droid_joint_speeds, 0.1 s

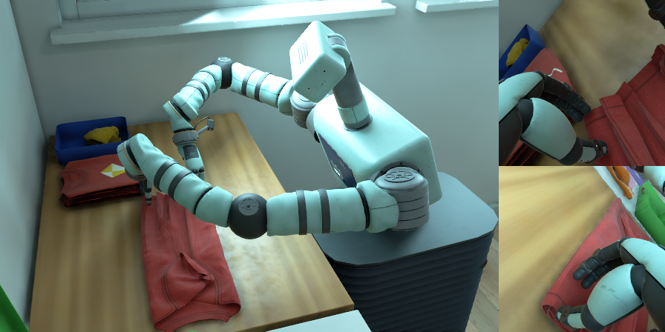R joints 96 79 -63 116 137 -69 -18, 505 -138 812, -1 1 -100, 0 100 1, 33, tips 13 17 104, 18 62 105, 3 62 105. L joints 108 14 -48 48 114 -90 -11, 633 -140 810, 0 1 -100, 0 100 1, 33, tips 12 -17 105, 18 -62 105, 4 -62 105. Torso joints 62. Base. Camera 677 906 1536, -24 -81 -53, -96 29 0

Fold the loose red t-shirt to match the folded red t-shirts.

[-0.10, -0.03, -0.02, 0.02, -0.13, 0.09, -0.04, 0.59, 0.000, 0.000, 0.000, 0.000, 0.000, 0.000, 0.000, 0.000, 0.000, -0.08, -0.01, -0.01, 0.02, -0.06, 0.06, -0.05, 0.59, 0.000, 0.000, 0.000, 0.000, 0.000, 0.000, 0.000, 0.000, 0.000, 0.000, 0.000, 0.000, 0.00]
